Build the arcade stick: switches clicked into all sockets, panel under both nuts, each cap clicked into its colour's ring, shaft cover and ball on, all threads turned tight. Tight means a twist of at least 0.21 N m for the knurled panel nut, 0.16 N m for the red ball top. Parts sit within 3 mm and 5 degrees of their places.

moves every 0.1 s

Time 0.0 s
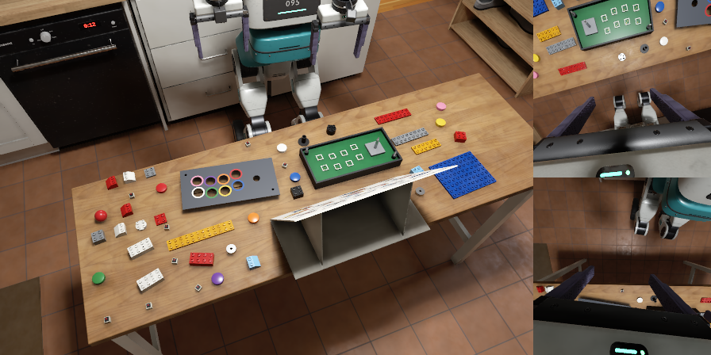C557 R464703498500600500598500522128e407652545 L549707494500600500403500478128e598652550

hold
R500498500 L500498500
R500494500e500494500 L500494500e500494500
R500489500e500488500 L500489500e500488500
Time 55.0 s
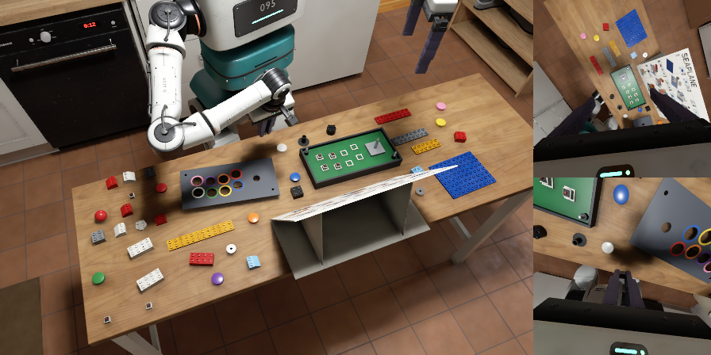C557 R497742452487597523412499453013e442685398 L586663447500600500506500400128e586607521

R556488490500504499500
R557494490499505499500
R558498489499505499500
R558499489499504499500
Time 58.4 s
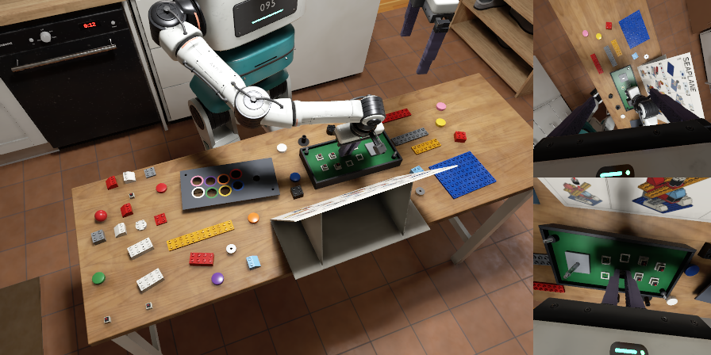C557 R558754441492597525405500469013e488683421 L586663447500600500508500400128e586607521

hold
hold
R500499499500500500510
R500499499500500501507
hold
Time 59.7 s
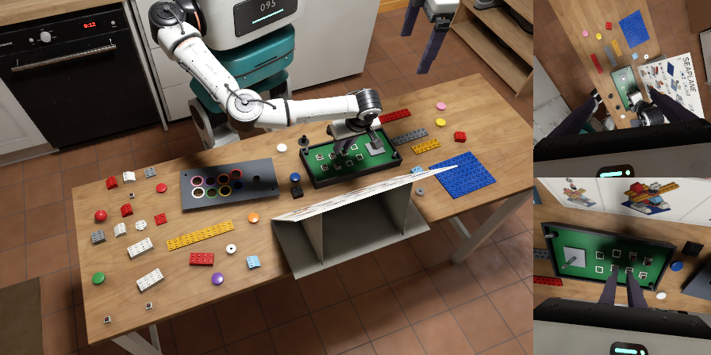C557 R551747437491597523406500466020e482680414 L586663447500600500508500400128e586607521

R451495473501491500500
R448499473501488501500
R447501474500485501500
R446501475500483501500
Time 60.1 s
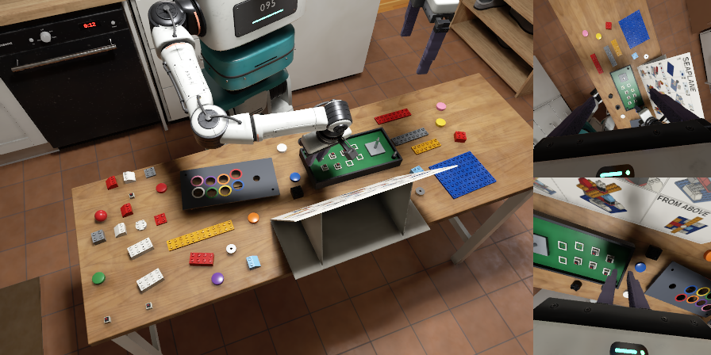C557 R532746426489597522411500453023e462680402 L586663447500600500508500400128e586607521

R445501477501482501500
R444502479501482502500
R444502481500482502500
R444502483500482501500
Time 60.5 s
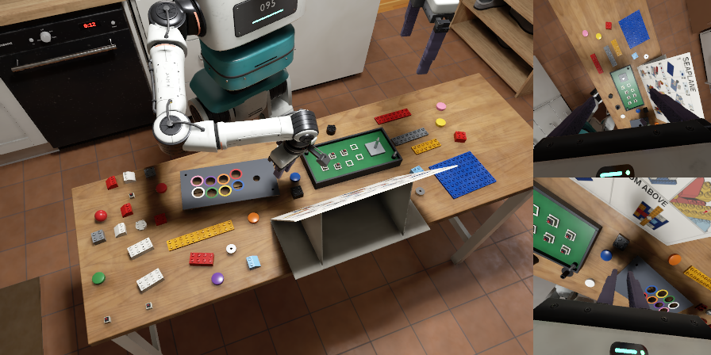C557 R504746415482597517430500429023e442678397 L586663447500600500508500400128e586607521

R443501484501482501500
R442501485501482501500
R443501487500483501500
R443501489500483501500
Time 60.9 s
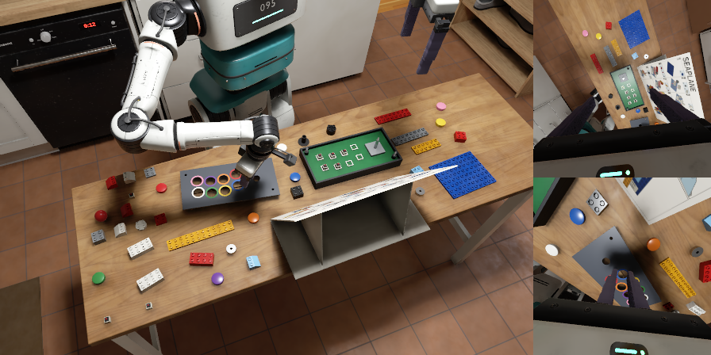C557 R482747409478597513449500414023e419676397 L586663447500600500508500400128e586607521

R442501489500482501500
R442501491500482501500
R442501493500483501500
R442501494500483501500
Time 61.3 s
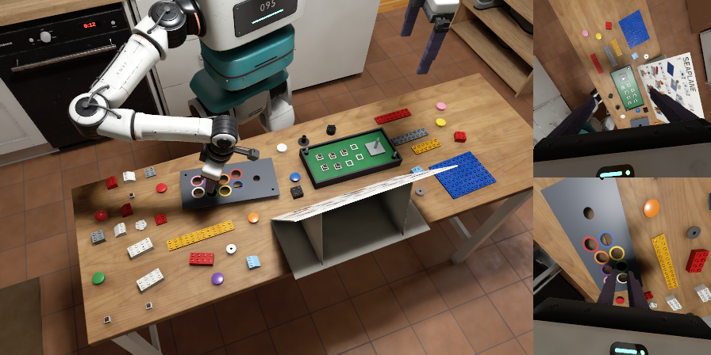C557 R453747404475597505477499403023e395671405 L586663447500600500508500400128e586607521

R441501496500483501500
R441501499501482501500
R442501501501482501500
R442502502500483501500
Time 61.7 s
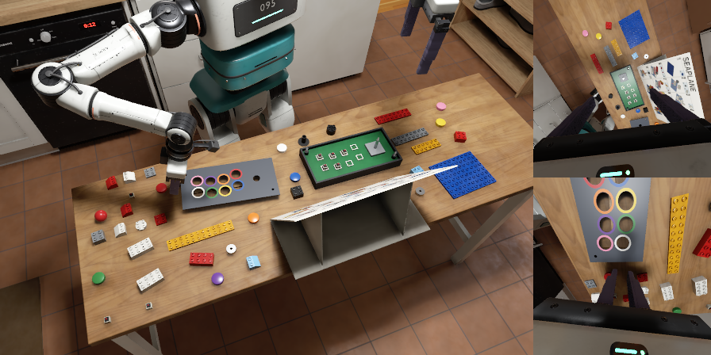C557 R427748404474597499504500400023e374662423 L586663447500600500508500400128e586607521

R442502503500484500500
R444503504500486500500e472476555
R448506505500489501500e480481549
R458509504500492501500
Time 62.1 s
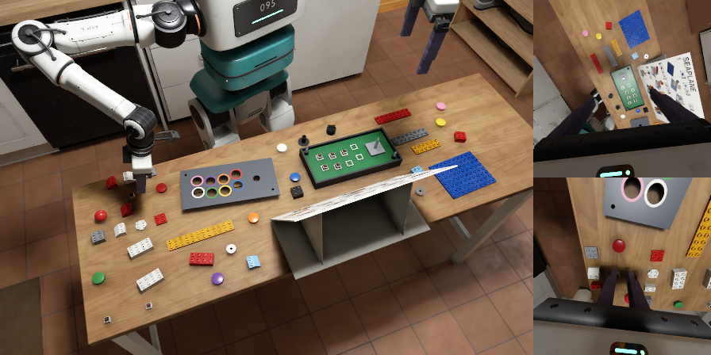C557 R402749405475597493525499403023e362652446 L586663447500600500508500400128e586607521

R472511502500495501500
R485510501500497500500
hold
R499501500
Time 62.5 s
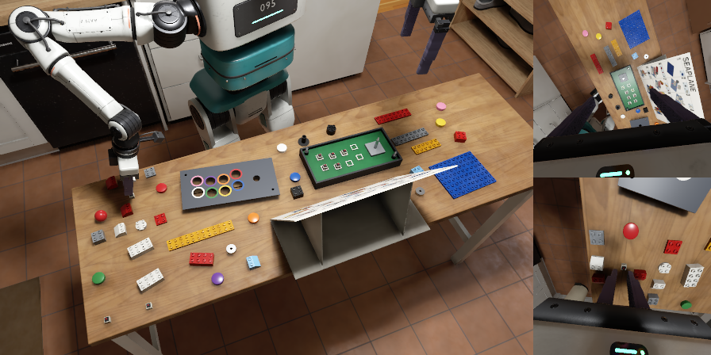C557 R394753406475597492531500405023e360648451 L586663447500600500508500400128e586607521

hold
hold
R502507499
R503514498500499500500
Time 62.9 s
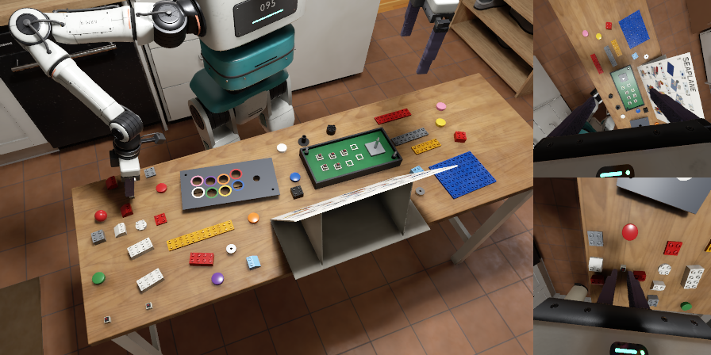C557 R395755405475597491531499405023e361649450 L586663447500600500508500400128e586607521

R502516498
R500514500
R500510500
R500506500
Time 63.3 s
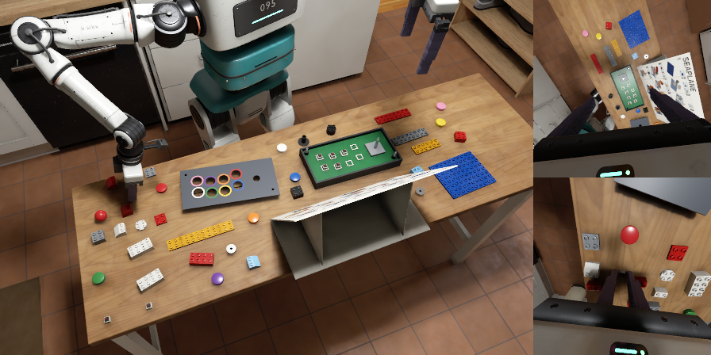C557 R395761405475597492531500405023e362651446 L586663447500600500508500400128e586607521

hold
R500501500
R500500500500500500477
hold
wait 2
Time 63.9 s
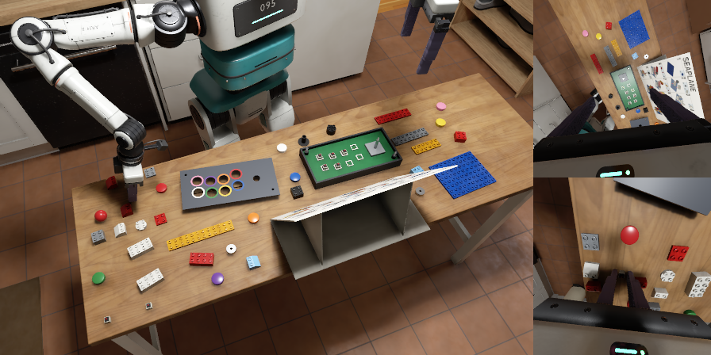C557 R395761405475597491531500405019e362651445 L586663447500600500508500400128e586607521

hold
hold
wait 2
R500486500
R503472500
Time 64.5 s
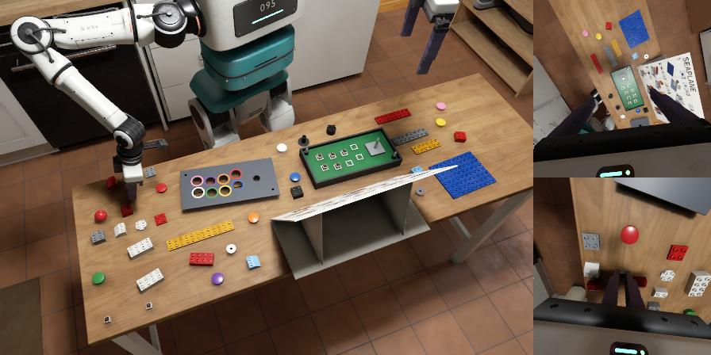C557 R395759405475597491531500405013e362650447 L586663447500600500508500400128e586607521

R516472498500498500500
R532479495500497500500
R547487493500494501500
R556493492500491501500
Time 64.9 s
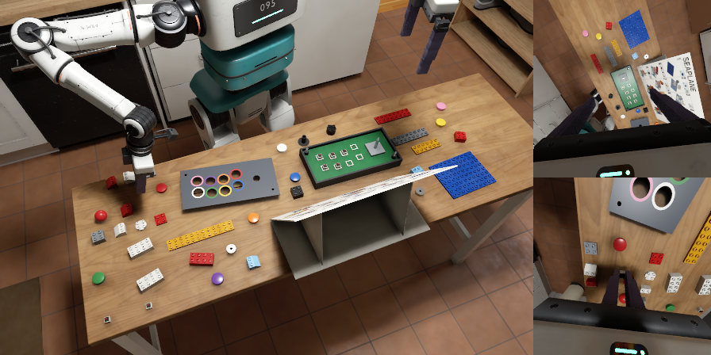C557 R408749403476596490536499407013e363653441 L586663447500600500508500400128e586607521

R560496492500488500500
R560498492501485500500
R560499494501483500500
R561499496500482499500
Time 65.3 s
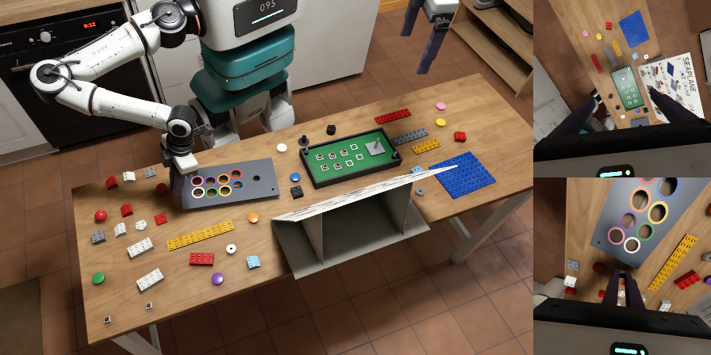C557 R434748400478596486556501417013e377664419 L586663447500600500508500400128e586607521

R561498499499482499500e545518461
R560498501500482500500e549515464
R560498502500482500500e553514469
R561499505500482500500e554513474
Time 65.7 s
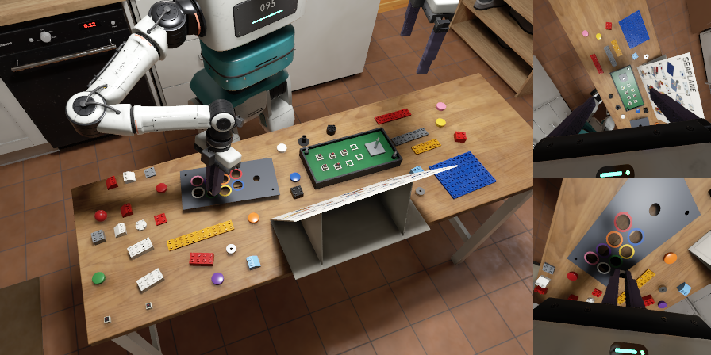C557 R461747401482596480576501436013e399672403 L586663447500600500508500400128e586607521

R561499507500482499500e555511480
R560499508500482499500e555507485
R559498509500482499500e554506490
R559498510500482499500
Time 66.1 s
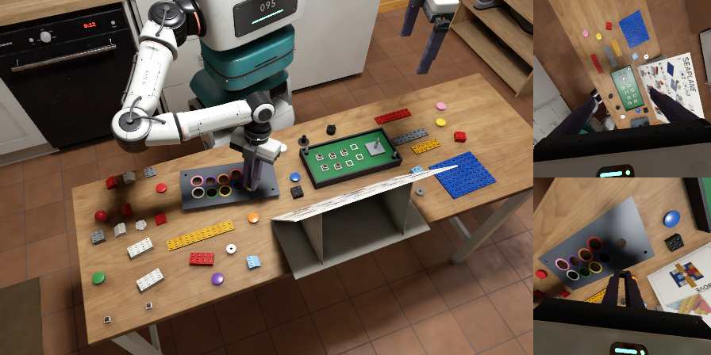C557 R488746404488596476591501459013e425676396 L586663447500600500508500400128e586607521

R559498512500482499500
R559498514500482499500
R559498516500482499500
R558498518500482499500
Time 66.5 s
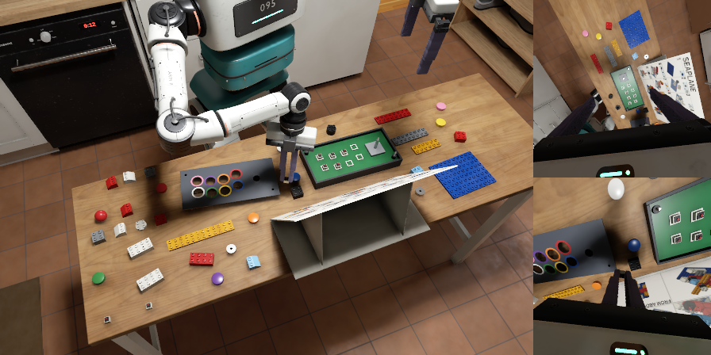C557 R511745409494596474598501482013e449677397 L586663447500600500508500400128e586607521

R557498519500481499500
R557499521500482499500
R556499523500483499500
R555500524500484499500
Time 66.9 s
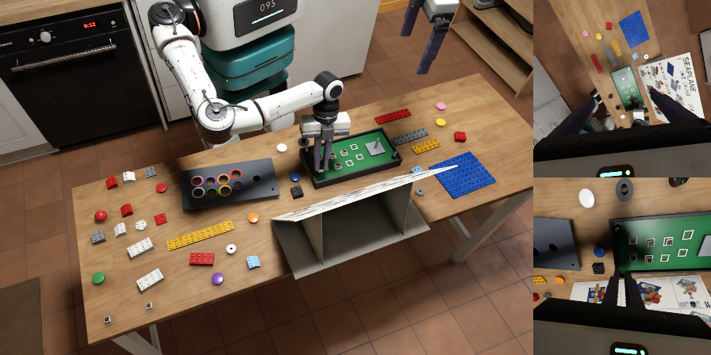C557 R540745420502597474599501513013e471676405 L586663447500600500508500400128e586607521

R551502524500486499500
R546505521500489499500
R534509515500493499500
R520512509500496499500
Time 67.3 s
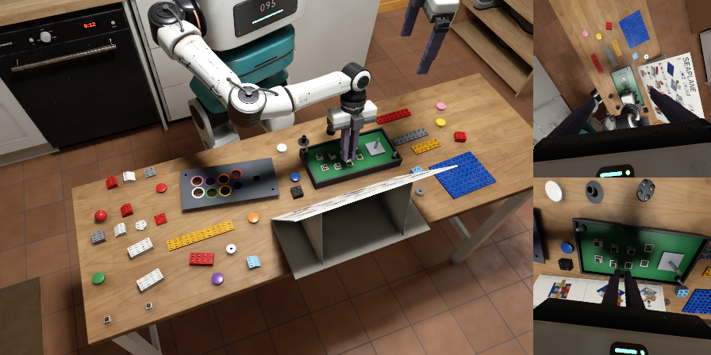C557 R559747429506597475596502529013e486676416 L586663447500600500508500400128e586607521

R509508503
hold
hold
hold
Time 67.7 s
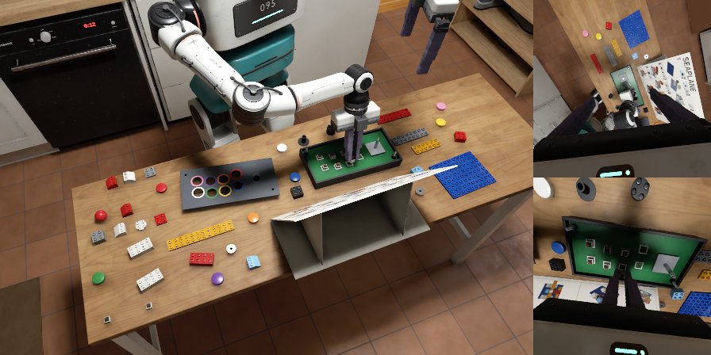C557 R562749430507597475595501531013e488676418 L586663447500600500508500400128e586607521

R499505502
R498509504
R498510503
R499508501
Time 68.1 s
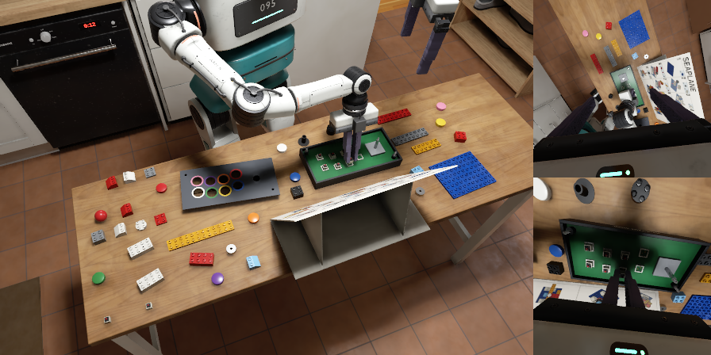C557 R561752431507597475595501531013e488678418 L586663447500600500508500400128e586607521

R500507500
R500506500
hold
hold
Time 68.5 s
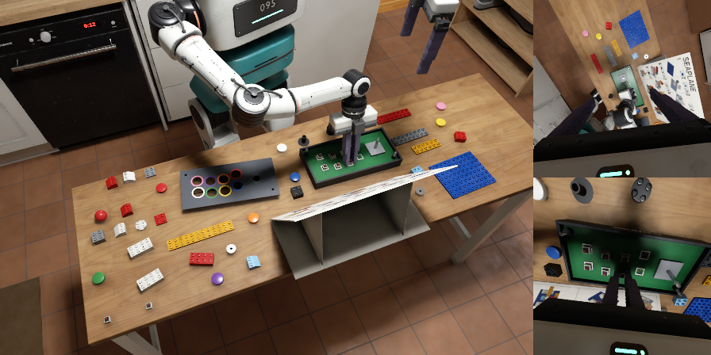C557 R561754431508596475595501531013e488679418 L586663447500600500508500400128e586607521

R500504500
R500507500
R500509500
R500511499
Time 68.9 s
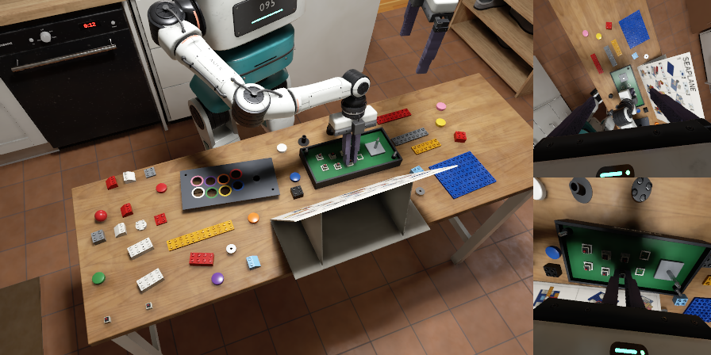C557 R561754431508596474595501531013e488679419 L586663447500600500508500400128e586607521

hold
hold
R499507500
R499504500
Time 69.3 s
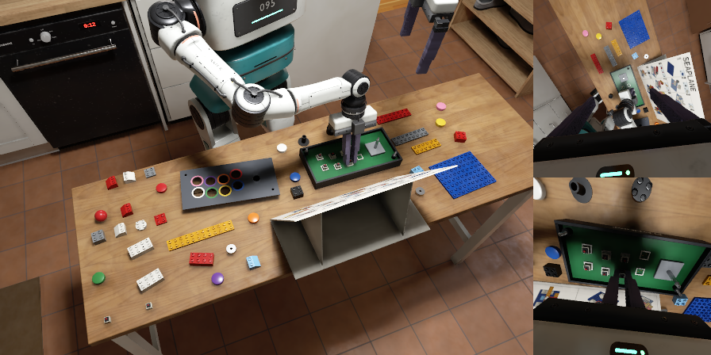C557 R561754431508596474595500531013e488679419 L586663447500600500508500400128e586607521

R499501500
R500499500
hold
hold
R500499500500500500510
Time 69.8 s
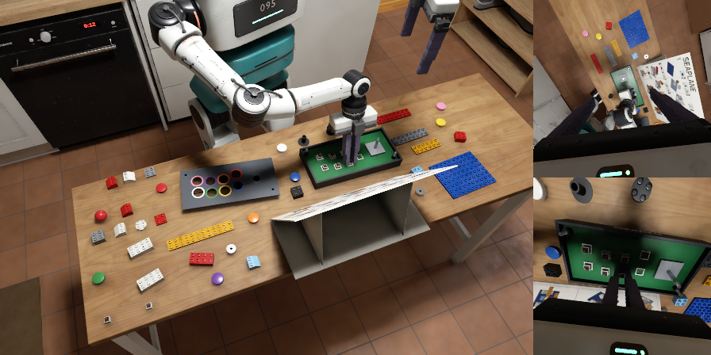C557 R561754431508596475595501531013e488679418 L586663447500600500508500400128e586607521

R500499500500500500507
L500500500
hold
hold
hold
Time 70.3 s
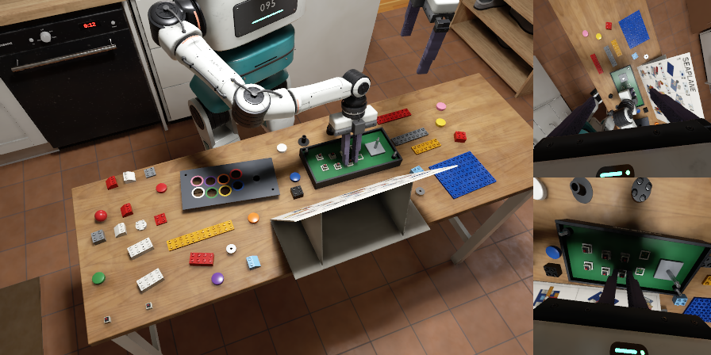C557 R561754431508596475595501531020e488679418 L586663447500600500508500400128e586607521

R498494499
R496484499
R486480495501502500503e489495488
R470485488501506500500
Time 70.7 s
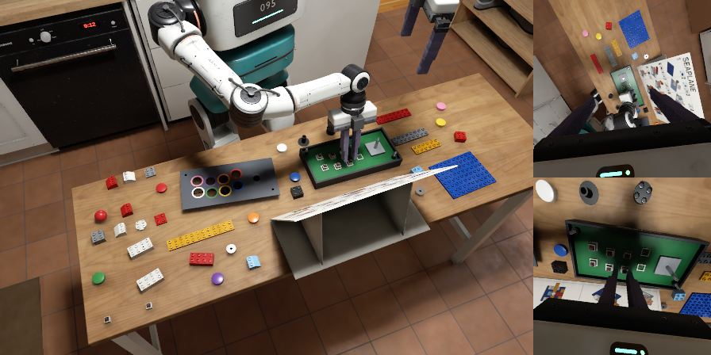C557 R558748430507597475596500530020e485677415 L586663447500600500508500400128e586607521

R458492483502511500500
R453496481503515501500
R450499480503519501500
R449501480504524501500
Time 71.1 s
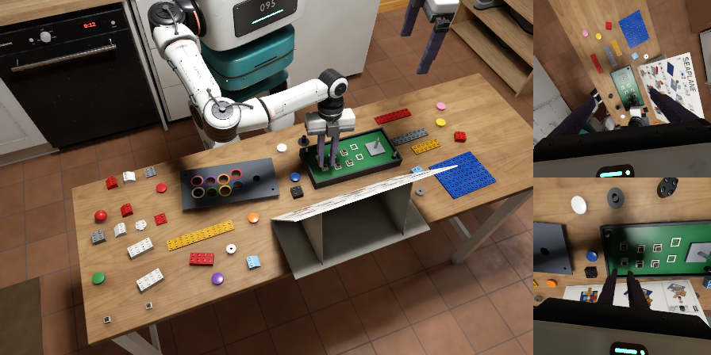C557 R541745423504597477599499512023e469677404 L586663447500600500508500400128e586607521

R450501479505528501500
R451501477505531500500
R451502475505532499500
R452502474505531499500
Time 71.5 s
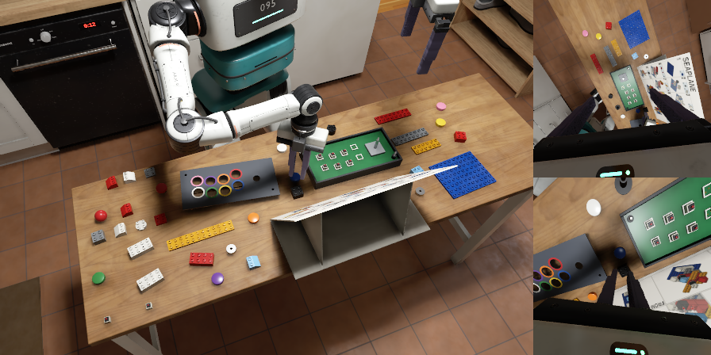C557 R516746411495599486593499463023e448679397 L586663447500600500508500400128e586607521

R453501473505531498500
R454501472505531498500
R455501471504531497500
R456501470503531496500
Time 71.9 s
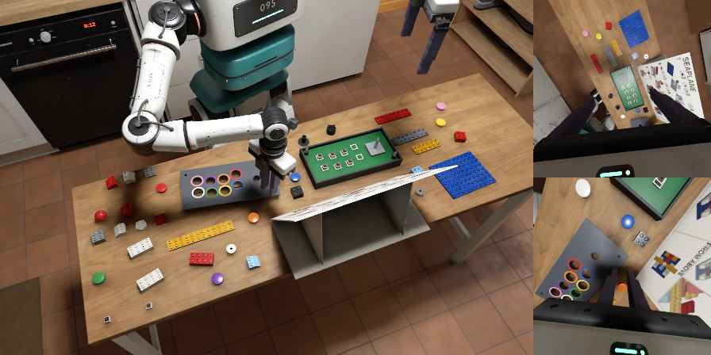C557 R496746399495600496565500424023e424678397 L586663447500600500508500400128e586607521

R456501469503531496500
R457502468502531496500
R458501467501531496500
R458501466501531495500
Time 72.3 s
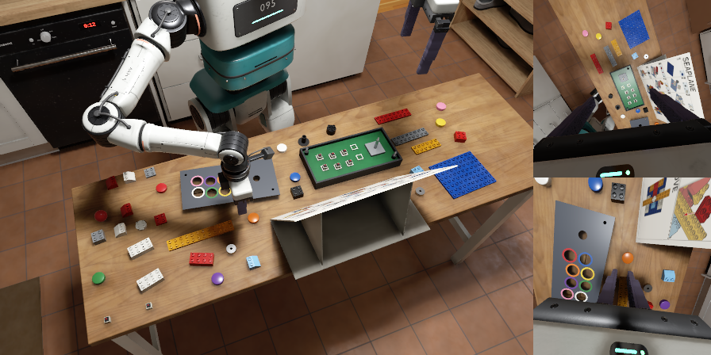C557 R477747385501600500522500402023e403675402 L586663447500600500508500400128e586607521

R458501465501531495500
R459501464500531495500
R461501463498531495500
R462501463498531495500
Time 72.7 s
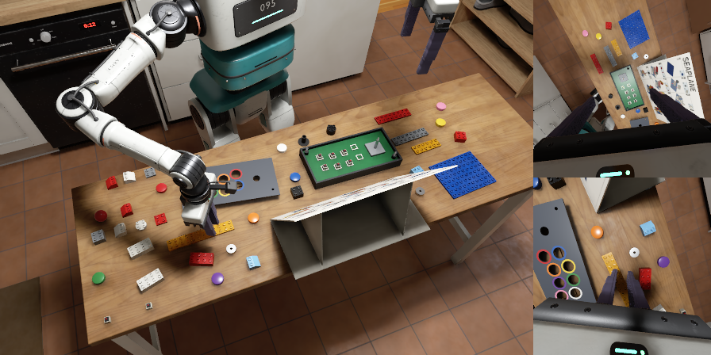C557 R458747369509600498474500403023e389671410 L586663447500600500508500400128e586607521

R463501462498531496500
R463501461497531496500
R465501459496531496500
R466500458496531497500
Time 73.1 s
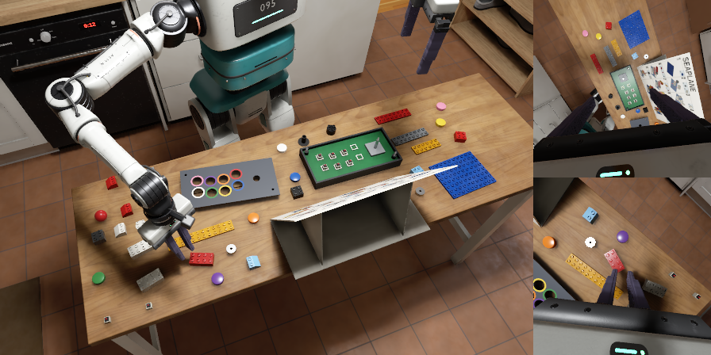C557 R442748351513599489432501427023e384669414 L586663447500600500508500400128e586607521

R467501457496529497500
R468503457495526498500
R470505459496522499500
R473506463497517499500
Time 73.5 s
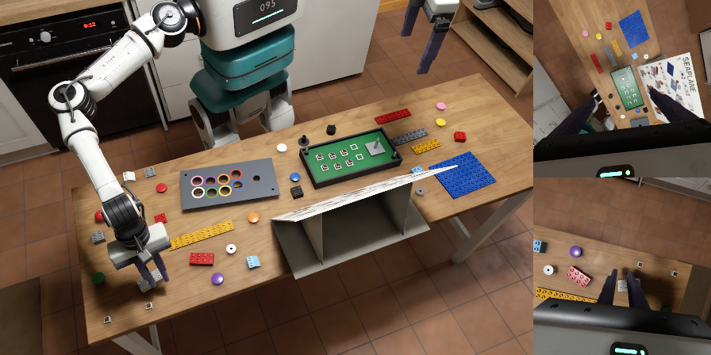C557 R428749332510597479408501460023e386671412 L586663447500600500508500400128e586607521

R479508471497512500500
R487511481497508501500
R494510490498504501500
R498505496
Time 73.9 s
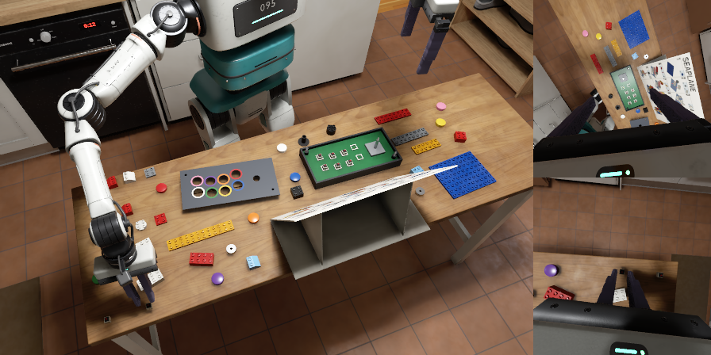C557 R421753323507597475404500473023e390674409 L586663447500600500508500400128e586607521

R500501499500500500500
hold
hold
R501507499
